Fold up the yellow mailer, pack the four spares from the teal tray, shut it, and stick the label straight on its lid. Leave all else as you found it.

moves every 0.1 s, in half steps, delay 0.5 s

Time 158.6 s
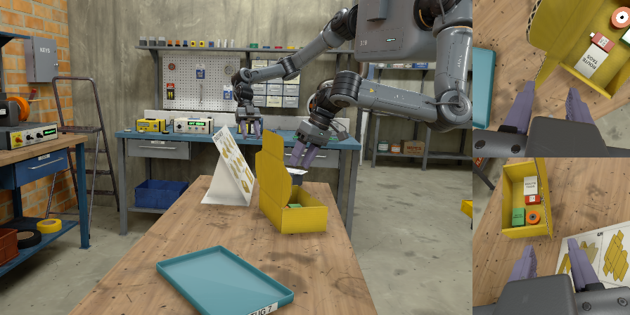C512 R520552622517573434404499474044e565481711 L552558529466593512580522555044e647512508

L493528511e478484502
L500522513e497498502
L498508504
hold
hold
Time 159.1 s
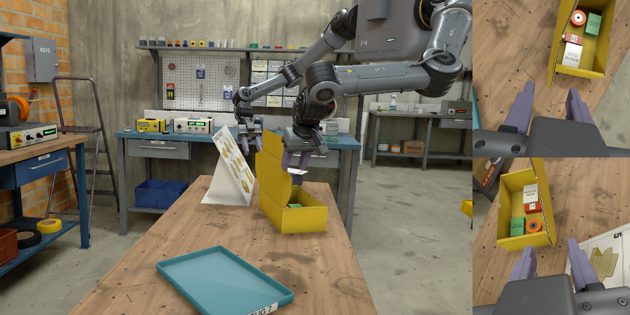C512 R523566617519564426403503478044e567489705 L545557518491585551597497523044e625488487

hold
hold
hold
R498500501
hold
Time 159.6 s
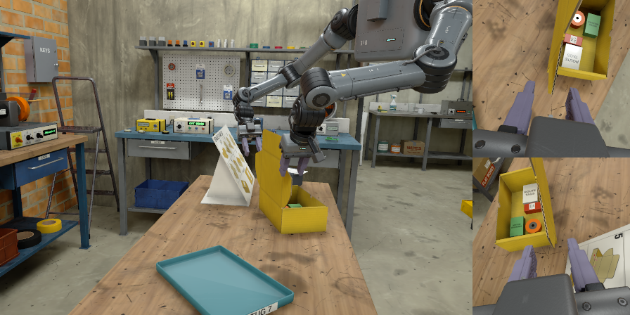C512 R523566616519565426403503478044e567490704 L545561520491585552597497522044e621485487

hold
R502500499 L500502500
R504510489 L499510506e500498500
R510520477 L498522514e500496500
R513528465498500501500 L499534521498500501500
R514534459 L500540526
R513532465 L500538523
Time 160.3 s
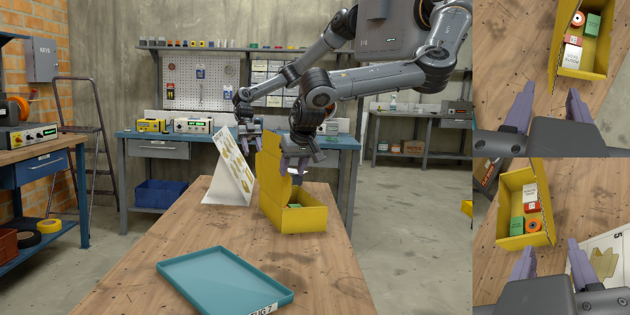C512 R523566617519565426403503478044e567489704 L545561520491585552597497522044e622485487

R511524471501502502460 L498528514500500503460
R505512483501502502460 L499514508500500503460
R502504496500500500460 L502504503500500500460
R498500501
L497500500500500500460
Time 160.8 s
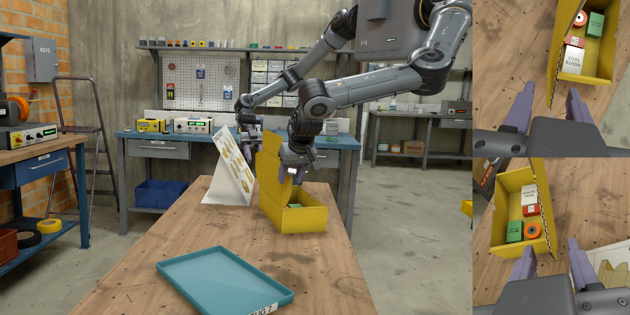C512 R526573609519564426403503478044e567494699 L545569525491585552597497522044e621487489

R500500500500500500469 L500500500500500500473
R500500500
hold
L500500500500498500500
R503500500500508500500 L503500500500492500500
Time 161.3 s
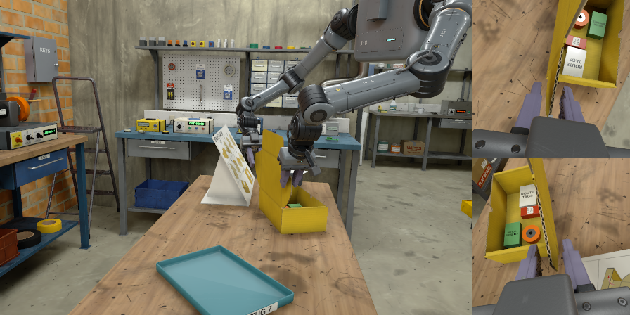C512 R527576606518564426402502478025e567496697 L545571526490585552598498522020e621488491

R507500499500516500500 L507500502500484500500
R514500502500530500500 L512500506500470500500
R518500501500542500500 L516500508499458498500
R524500499502554499500 L520500512499446498500
R526500495502564499500 L520500515499436498500
